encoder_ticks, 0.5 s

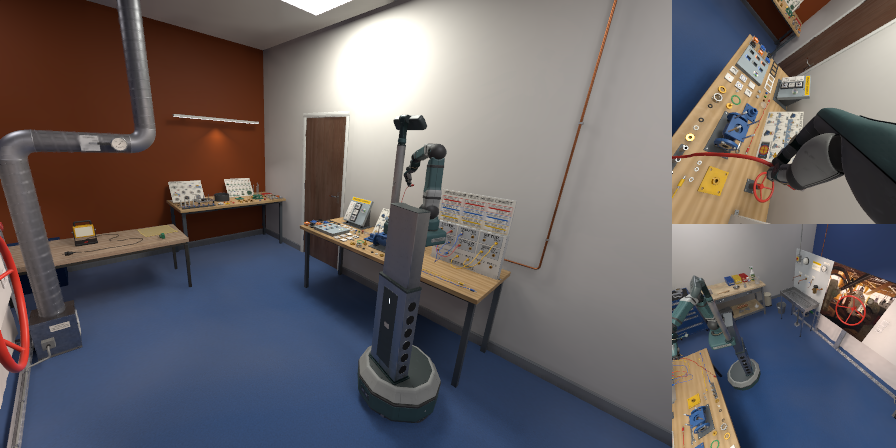R joints -64 -5 108 41 -25, 270 421 1424, 24 -9 -97, 11 99 -6, 0, tips 16 38 125, 17 53 126, 6 45 63. Torso joints 855. Base. Camera -1212 -1176 1711, 46 84 -28, 88 -47 5
1325,1995,3273,2515,1759,0,16,38,125,17,53,126,6,45,63,855,0,0,2048

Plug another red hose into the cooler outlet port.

1287,2014,3254,2515,1764,0,16,51,121,18,40,122,6,45,63,855,0,0,2048
